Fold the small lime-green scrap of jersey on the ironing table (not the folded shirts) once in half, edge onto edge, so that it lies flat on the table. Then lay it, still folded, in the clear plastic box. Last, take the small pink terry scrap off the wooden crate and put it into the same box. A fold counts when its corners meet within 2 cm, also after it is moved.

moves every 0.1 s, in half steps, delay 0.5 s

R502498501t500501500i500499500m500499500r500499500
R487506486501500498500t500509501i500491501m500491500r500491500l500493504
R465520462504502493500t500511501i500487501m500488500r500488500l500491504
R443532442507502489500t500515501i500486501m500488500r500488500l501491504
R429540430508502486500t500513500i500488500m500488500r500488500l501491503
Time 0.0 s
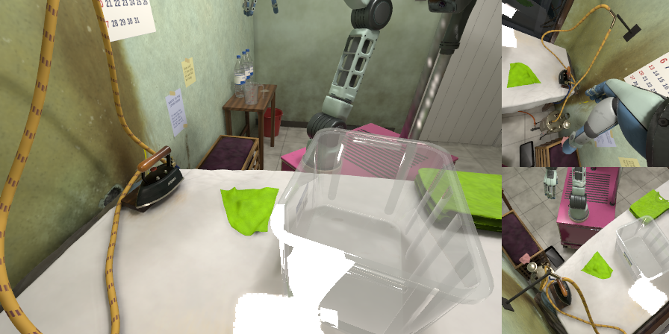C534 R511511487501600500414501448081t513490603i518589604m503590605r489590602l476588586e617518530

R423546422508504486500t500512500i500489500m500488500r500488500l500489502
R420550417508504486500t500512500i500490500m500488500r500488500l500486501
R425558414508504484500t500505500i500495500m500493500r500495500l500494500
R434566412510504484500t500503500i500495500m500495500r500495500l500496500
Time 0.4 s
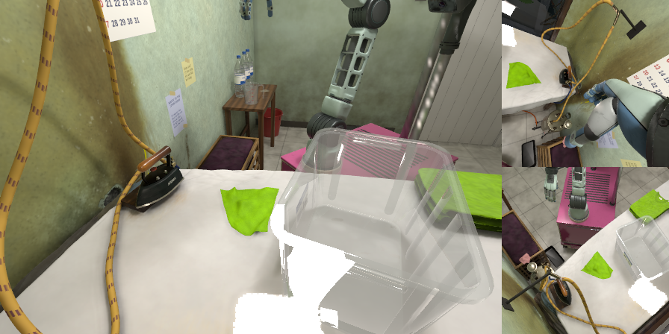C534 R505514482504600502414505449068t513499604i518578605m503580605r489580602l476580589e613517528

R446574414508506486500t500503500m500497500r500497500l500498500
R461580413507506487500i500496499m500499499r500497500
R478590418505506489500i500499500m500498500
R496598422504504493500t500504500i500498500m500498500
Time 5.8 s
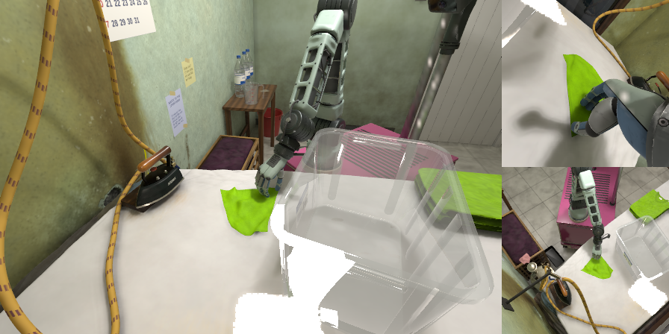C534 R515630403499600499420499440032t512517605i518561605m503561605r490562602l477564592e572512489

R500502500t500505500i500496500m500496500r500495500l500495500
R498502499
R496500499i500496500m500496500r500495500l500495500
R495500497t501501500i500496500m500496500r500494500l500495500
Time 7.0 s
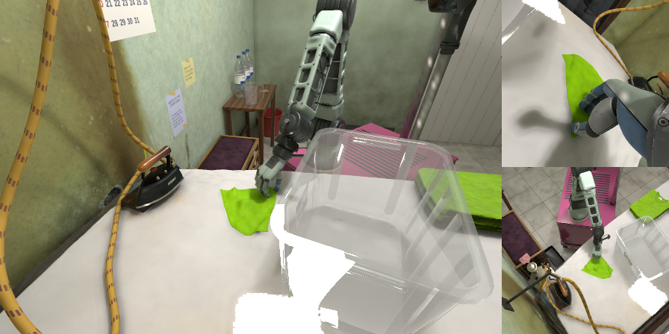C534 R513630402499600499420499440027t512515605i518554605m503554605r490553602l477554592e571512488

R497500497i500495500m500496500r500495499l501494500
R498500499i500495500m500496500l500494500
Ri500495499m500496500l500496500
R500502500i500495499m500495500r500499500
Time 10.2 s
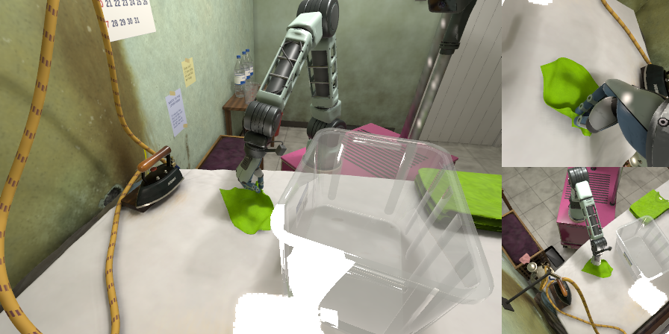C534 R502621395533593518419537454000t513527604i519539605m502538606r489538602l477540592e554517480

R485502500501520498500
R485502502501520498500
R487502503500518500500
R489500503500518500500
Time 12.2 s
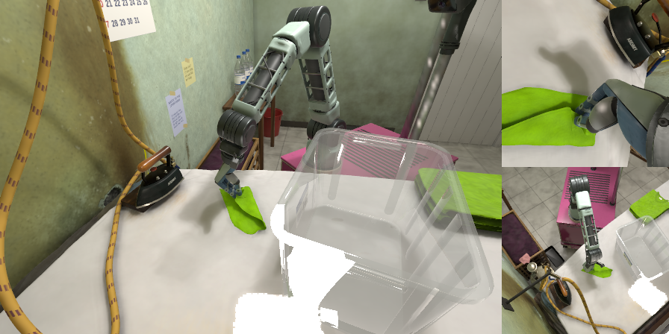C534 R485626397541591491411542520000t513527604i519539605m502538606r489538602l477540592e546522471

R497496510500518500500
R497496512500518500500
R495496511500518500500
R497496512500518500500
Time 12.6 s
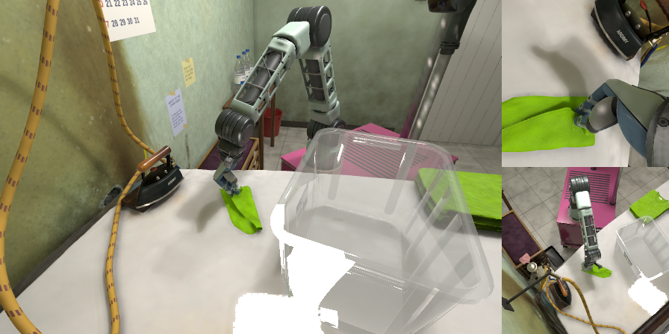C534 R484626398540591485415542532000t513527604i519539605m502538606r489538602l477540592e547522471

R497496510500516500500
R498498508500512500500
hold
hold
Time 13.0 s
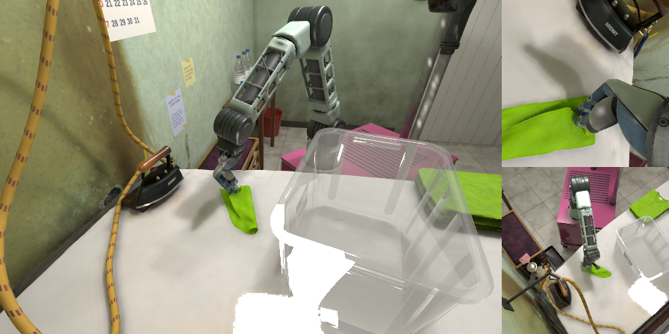C534 R483626400537591480420542543000t513527604i519539605m502538606r489538602l477540592e547522471

hold
R501496502
R501496504
hold
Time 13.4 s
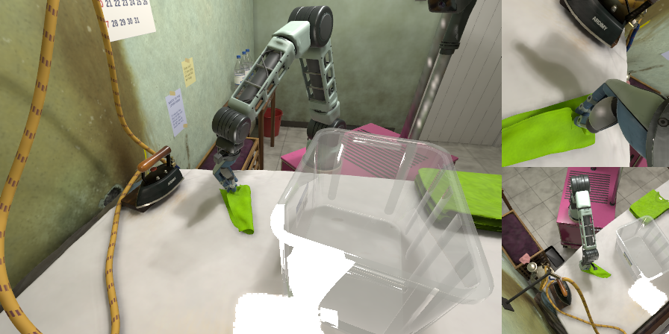C534 R481625402535591476426542552000t513527604i519539605m502538606r489538602l477540592e547522471

R501498502
hold
hold
Rt502517495
Rt501511497i498498499m501501499r499505501l499505501
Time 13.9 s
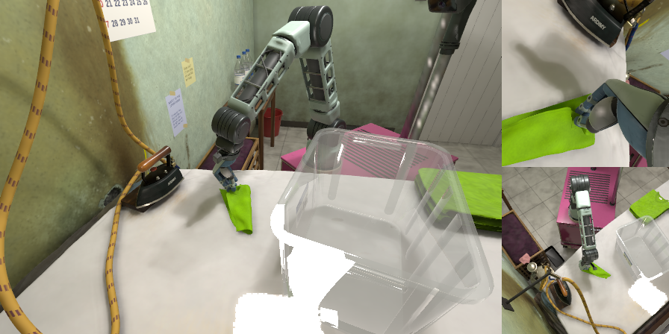C534 R481625403535591476426542552000t513527604i519539605m502538606r489538602l477540592e548521471

Rt500500499i500510501m500513500r499512501l498512501
Rt500491500i500520501m500523501r499521501l499520500
Rt500488500i500522500m501518500r499521501l501517500
Ri499516500m501512499r501512499l501511499
Rt500495500i499507500m501505499r501506499l501507499
Ri499501500l501504499
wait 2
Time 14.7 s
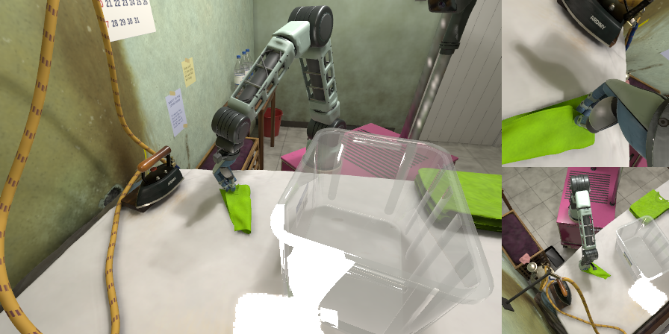C534 R481625403535591476426542552009t513527604i519547605m502549606r488549603l475550593e548521471

hold
hold
hold
hold
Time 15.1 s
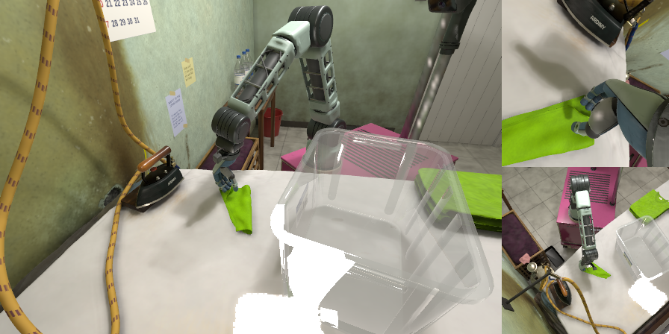C534 R481625403535591476426542552033t513517604i518563606m504562605r489562602l476563592e548521471

R502494501
R504466501500502500500
R508434500500506500500
R520426495498516501500
R534438490496528499500
R541452486497536497500
R543466486497538497500
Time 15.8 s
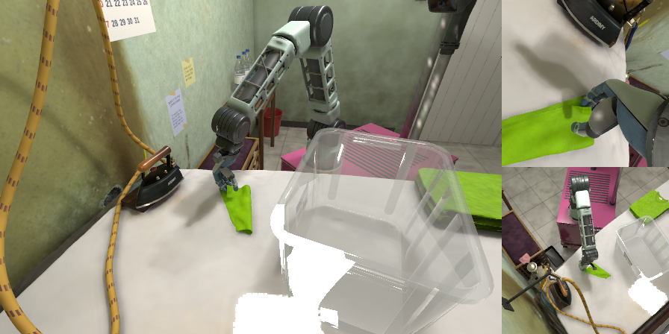C534 R481625403535591476426542552033t513516604i517562605m504562605r489563602l477564592e548521471

R543474486498536499500
R543476486496536499500
R541476486497536497500
R542474488497536497500
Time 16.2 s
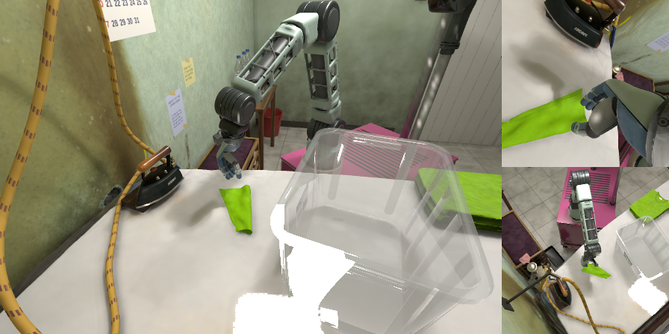C534 R486611401531590469435544562033t513516604i517562605m504562605r489563602l477564592e553519475

R543476486497536497500
R543476486496538499500
R541476486496536499500
R541476486497534497500
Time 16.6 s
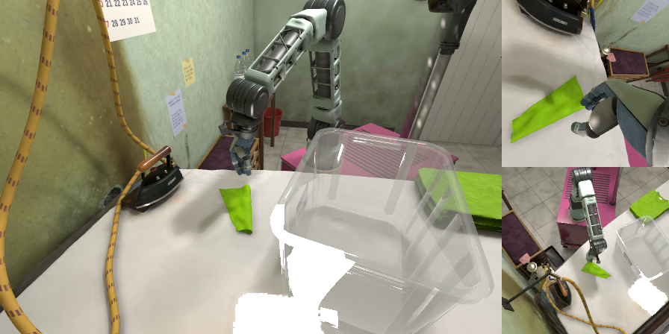C534 R495605397522589460455546577033t513516604i517562605m504562605r489563602l477564592e558517476

R537478487499530498500
R529482491498526499500
R518488496498516499500
R508496500
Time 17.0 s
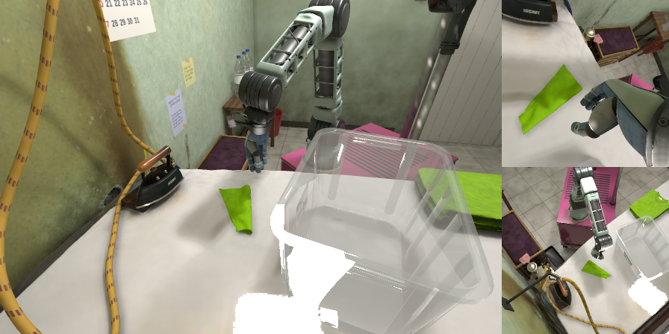C534 R503600394510588453478548585033t513516604i517562605m504562605r489563602l477564592e562516477

hold
R502498501
hold
hold
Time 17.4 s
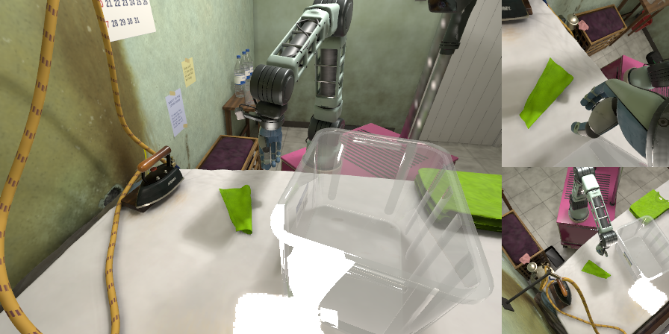C534 R509596391501587450497550587033t513516604i517562605m504562605r489563602l477564592e565515478

R488508489513502499500
R476520475523506498500
R468530465532508498500
R464530464535508499500
R463532461535508499500
R463530461535510499500
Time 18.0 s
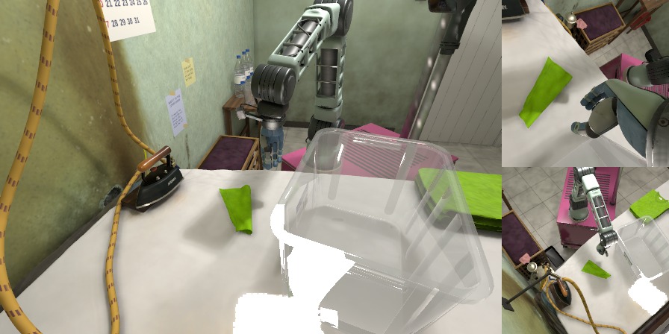C534 R510596391501587450498550587033t513516604i517562605m504562605r489563602l477564592e565515478

R463532461535510499500e446574405
R463534461536508497500
R464540464536508497500
R467548467532508498500e479588408
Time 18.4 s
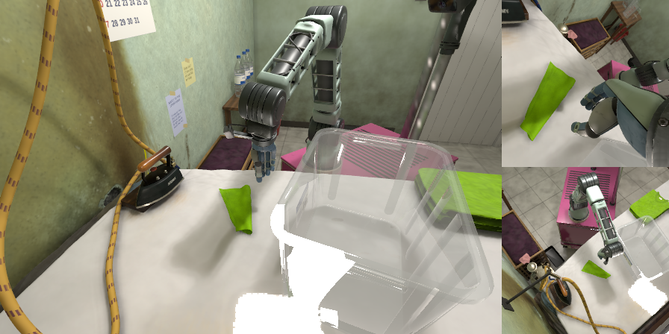C534 R503602385500596470503530595033t513516604i517562605m504562605r489563602l477564592e556523461

R476558475523506500500e494578420
R484560483516504500500e504564439
R491552494508502500500
R499540498
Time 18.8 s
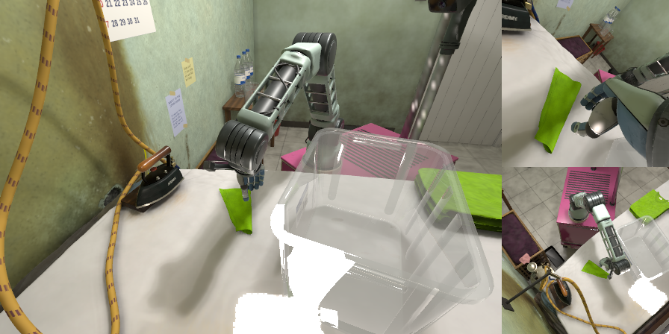C534 R494610377501600497510503599033t513516604i517562605m504562605r489563602l477564592e545538441

R499520502
hold
hold
R502498501
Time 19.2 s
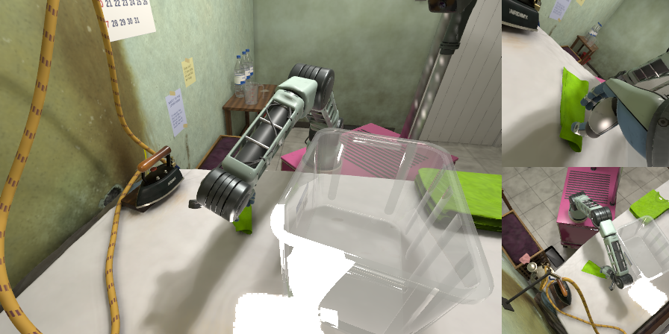C534 R489622372503599516515484598033t513516604i517562605m504562605r489563602l477564592e542555424

R502498501
hold
hold
R503500503
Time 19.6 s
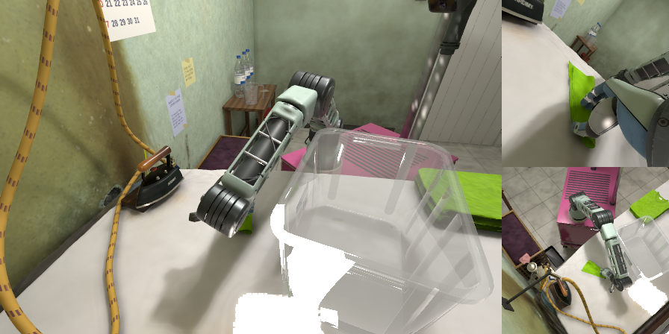C534 R488628372503599517515483597033t513516604i517562605m504562605r489563602l477564592e541558422

R505504503
R504504501
R502502501
hold
R501500502
R499500504
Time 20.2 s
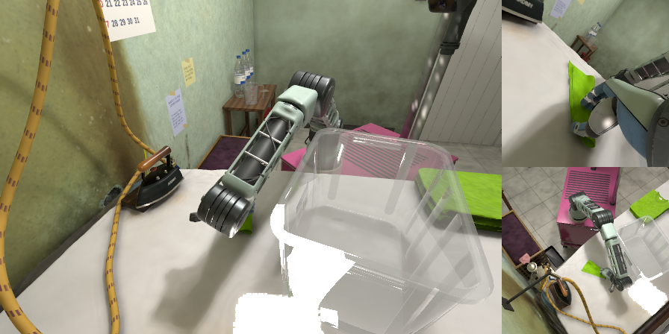C534 R489628372503599517515483597033t513516604i517562605m504562605r489563602l477564592e542558422

R497500503
R495500505
R495500505
R494500507
R494498507
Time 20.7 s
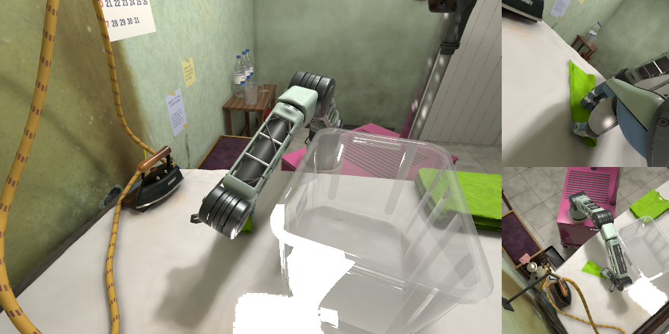C534 R489629372503599517515483597033t513516604i517562605m504562605r489563602l477564592e542558421

R494500507t502500501
R497500505
hold
hold
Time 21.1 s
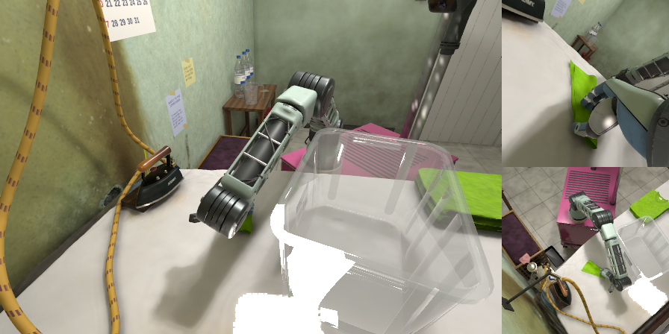C534 R488630372503599517515483597033t511517604i517562605m504562605r489563602l477564592e541558422

R499492502502500501500t503501500
R499484502
R501476502
R501472502t499500500
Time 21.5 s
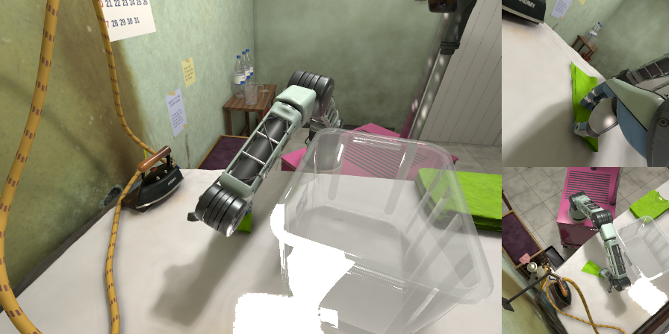C534 R487629373503599517515483597033t511516605i517562605m504562605r489563602l477564592e541557422

R501474502
R502480501
R502486501
hold
hold
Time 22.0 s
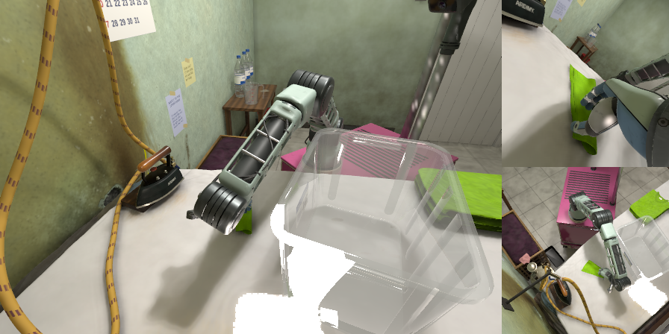C534 R487627373503598517515482597032t514517605i517562605m504562605r489563602l477564592e541557422

hold
R489496534494498500500t500495500i500505500m500505500r500505500l500505500
R478494567487496503500
R474494582485496502500
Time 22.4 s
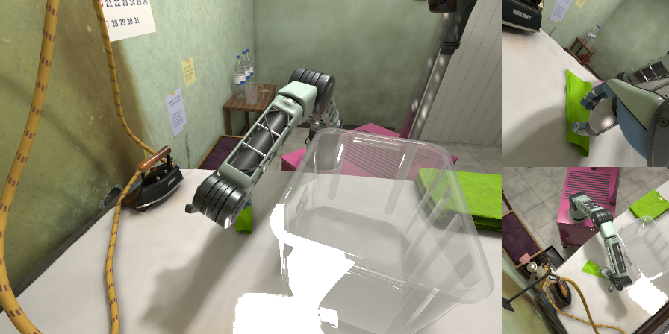C534 R487623373503598517515482597033t513517605i517562605m504562605r489563602l477564592e542556423

R476504583485496502500
R477512573489498501500
R482518559
R486522544
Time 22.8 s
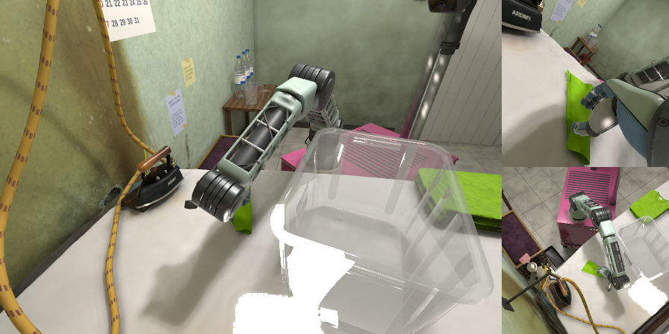C534 R485623378502599515514485598037t513515605i517564605m504564605r489565602l477567592e542554425

R489518532
R495510517
hold
hold
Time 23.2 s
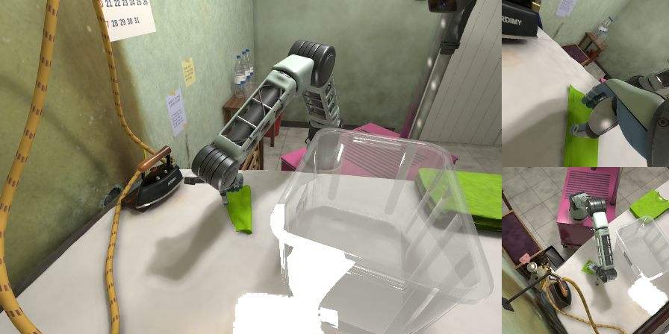C534 R480624393501600506512494599042t513512605i517567605m504567605r489568602l477569592e543541438

R502496501
hold
hold
hold
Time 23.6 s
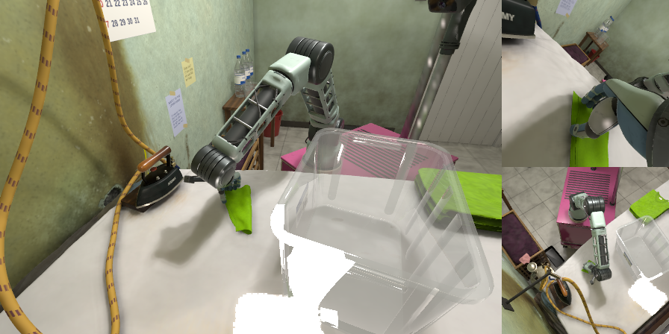C534 R478628399501600506512494599042t513512605i517567605m504567605r489568602l477569592e542540440

R502504501
R504508501
R503508503
R503504503
R501502502
R502502501
R502504501
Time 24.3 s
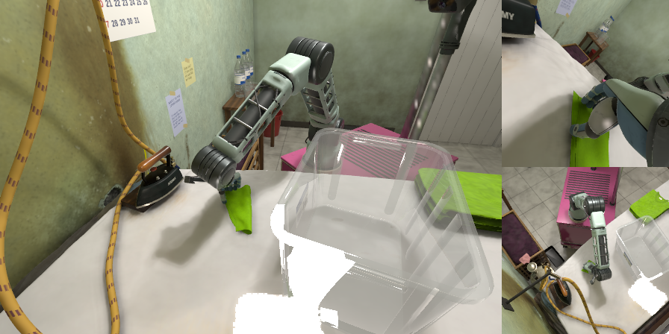C534 R478629399501600506512494599042t513512605i517567605m504567605r489568602l477569592e542540440

Rt500499499
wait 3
Rt500495501i500504500m500504500r500504500l500504500
R501502502t500494501i501505500m500505500
R503502505m499505500
R502502507t500493500i500502500m499504500
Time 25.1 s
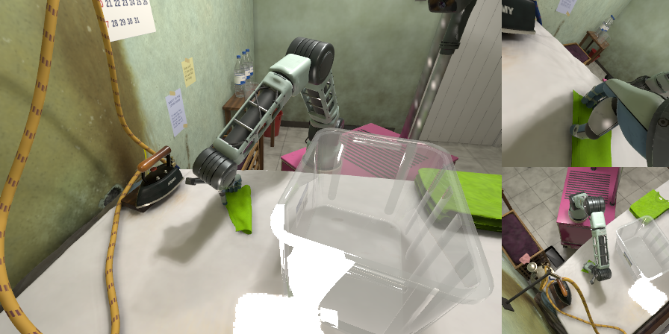C534 R478630399501600505512495599042t513512604i517567605m504567605r489568602l477569592e542540440

Ri499500500
Rt500494500i500499500
Ri500499500
Rm501500500
R502502501
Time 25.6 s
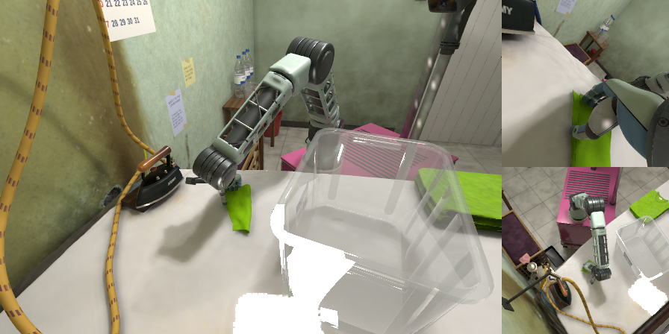C534 R479630400501600505512495599049t513510605i518572605m503571605r489571602l477573592e543540440

hold
Rt500498500r500497500l500498500
R502502501500498500500t501506500i500497500m500498500r500495500l500495500
R500502500500494500500t501513499i500494500m500497500
R500502500500490500500t501515499i500492500m500496500
R499502502502488501500t501512499m500496500r500497500l500498500
R498500501502488501500m500495500r500495500l500495500
R499500502500492500500t500502500i500497499m500495500r500493500l500494500
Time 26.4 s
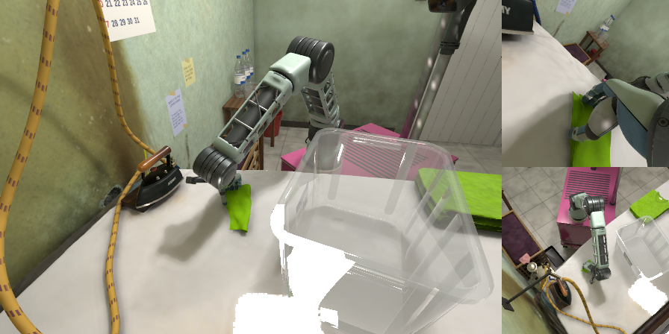C534 R478630400501600505512495599052t512507605i518571605m504573605r489571602l477572592e543539440

Rt499500500l500494500
Rt500499500i500498500r500496500l500496500
Rm500498500r500497500l500497500
R500498500t500498500
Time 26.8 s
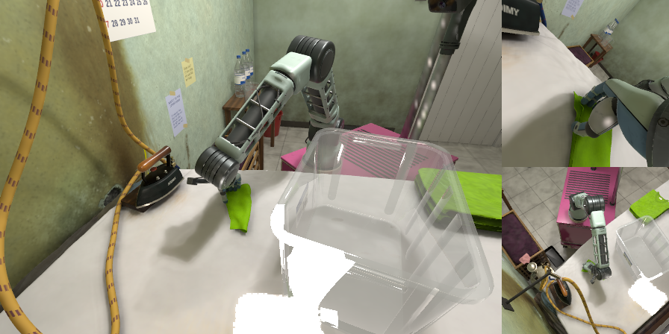C534 R478630400500600505506495600035t513519604i518565606m503569605r489566602l477568592e543539441

R500484500
R502468499l500499500
R510456484496506501500t500499501
R517456467491512502500t500490501i500509500m500507500r501508500l500513500
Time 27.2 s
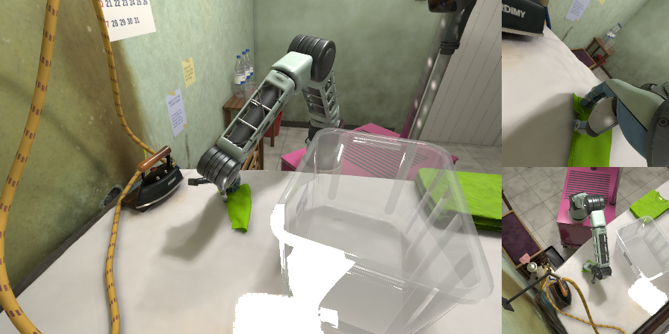C534 R478630400500600505503495600031t513520604i518562605m503565605r489559602l477561592e544538441

R526464449489518503500t500490501i500510500m500508500r500514500l501512500
R520480462491514502500
Rl500504500
R500496500l500503500
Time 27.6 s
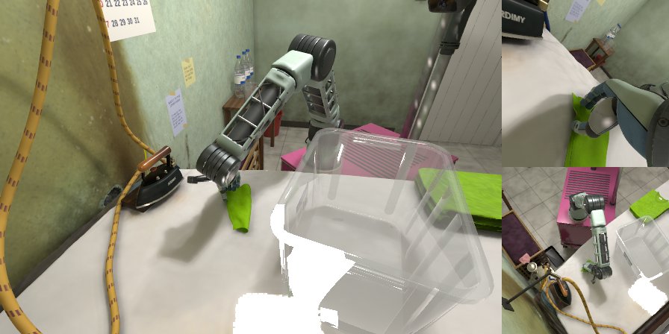C534 R478627400500600505502495600031t513518604i517561605m504563605r489557602l477559592e544538442

hold
hold
R510494484498508501500t500501500i500498500m500499500r500498500l500499500
R522490464494514500500t500504500i500495500m500495500r500495500l500496500
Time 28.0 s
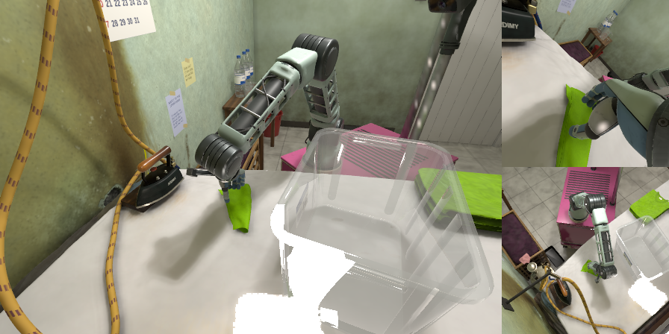C534 R482620391499600499513501599048t513509605i518570605m503570605r489569603l477570592e546538441

R529490454494518500500t500504500i500495500l500496500
R529488454494520500500t500504500i500495500m500495500r500495500l500496500
R526490457494518500500t500504500i500495500m500495500r500495500l500496500
R522490464494514500500t500504500l500496500
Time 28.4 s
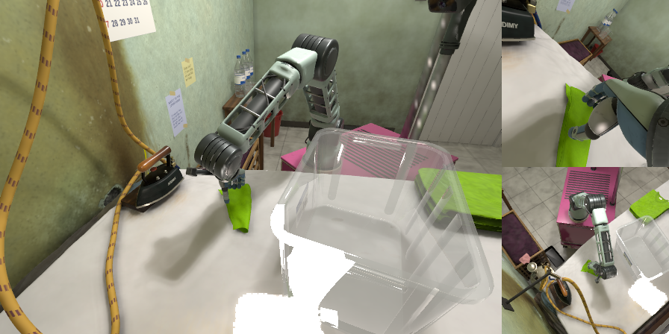C534 R482620391499600498513502599050t513508605i518571605m503571605r489571602l477573592e546538441

R513494481496508501500t500501500i500499500m500500501l500497500
R505496495t500506499i500497500m500499500
Rt500502500i500499500
Rt500506499i500497499m500498499
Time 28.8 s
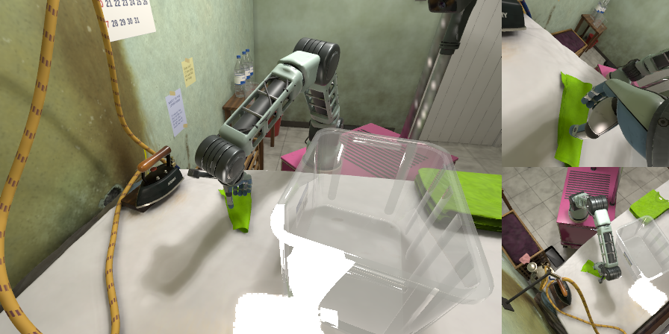C534 R487618382498600494525506597042t513512605i517566605m504566605r489566602l477569592e546540437

Rt499499500i500501500m500499500
hold
R499498504500498500500t500494500i500506500m500504500r500504500l500503500
R490502522504490499500t500489500i500511500m500511500r500510500l500510500
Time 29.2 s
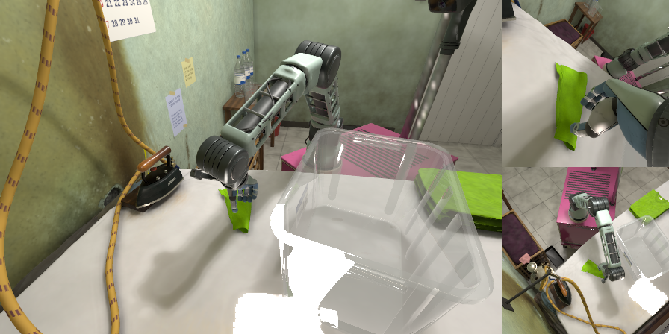C534 R490618377497600492532509594035t513515605i517562605m504564606r489563602l477565592e547541435

R480508544511482499500t500490500m500510500
R475512556513476497500
R473516557513474497500
R473522555511480499500
R476528552509486498500
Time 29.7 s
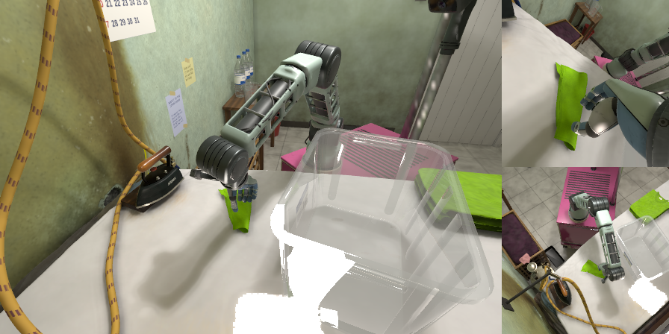C534 R489618377497600492531509595034t512516604i517563605m504563605r489563602l477565592e547541435

R483530543506490500500
R488526532
R494512517
R498502506
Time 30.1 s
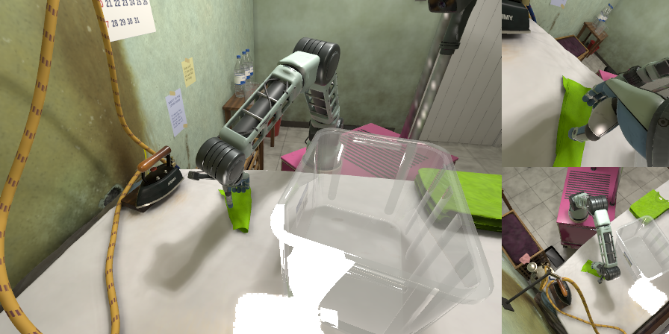C534 R484620388500600500516500599053t512507604i517572605m504572605r489572602l477575592e546540438

hold
hold
hold
R502504501
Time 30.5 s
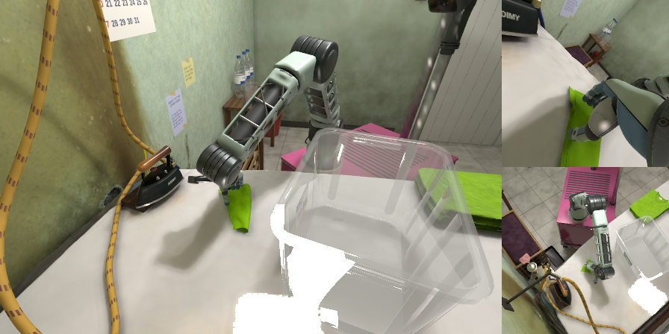C534 R480627397500600504508496600053t512506604i517572605m504572605r489572602l477575592e545539440

R502512501
R500510500
R500504500
R501502502
R501502502
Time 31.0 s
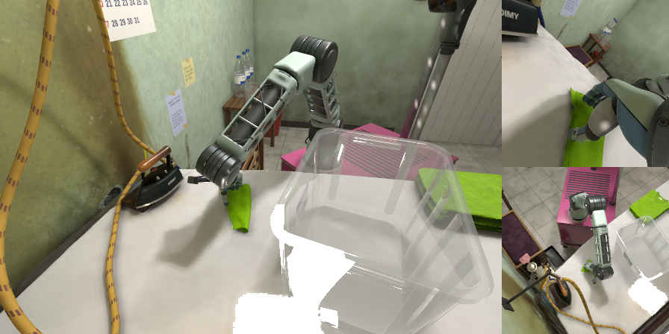C534 R480628398500600504508496600053t512506604i517572605m504572605r489572602l477575592e545539440

R502502501
hold
hold
R501502504500496500500t500495500i500504500m500505500r500504500l500503499
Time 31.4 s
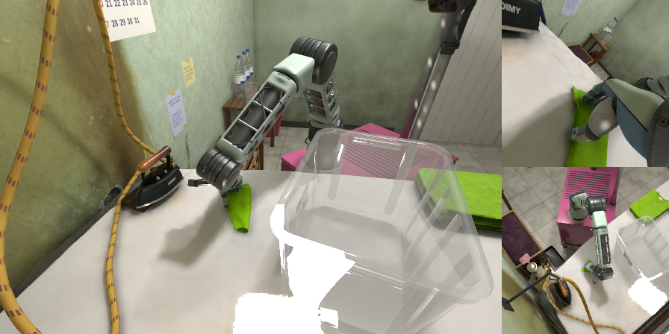C534 R480630397500600504508496600053t512506604i517572605m504572605r489572602l477575592e544540439

R500502506500494500500
R498502506500494500500t500495500i500504500m500506500l500503499
R499502504500494500500t500495500i500503500
Ri500501500
R501498502
R502486501
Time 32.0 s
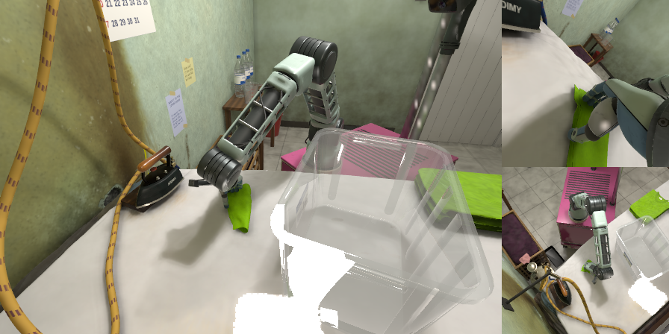C534 R480630398500600504506496600057t513505604i517574605m504574605r489574602l477576591e545539439

R502472499m500501501
R509460488498504501500t500505500i500497500m500499500r500495500l500495501
R515458473496512501500t500513500i500493500m500496500
R524466455494518500500t500502500i500500501m500498500r500501500l500501500
